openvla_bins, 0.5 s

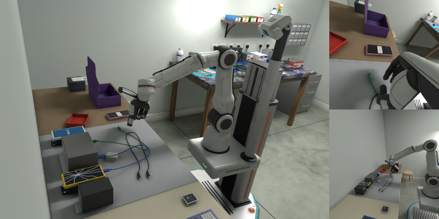R -193 81 1358, -32 91 28, -5 -31 95, 6, tips 24 47 155, 25 87 157, 8 61 105, -14 57 94, -30 55 85. Base. Camera 727, 8 -90 -44

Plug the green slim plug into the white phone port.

117 130 127 120 188 154 0 128 131 127 128 125 127 128 128 127 128 128 127 128 129 126 128 128 128
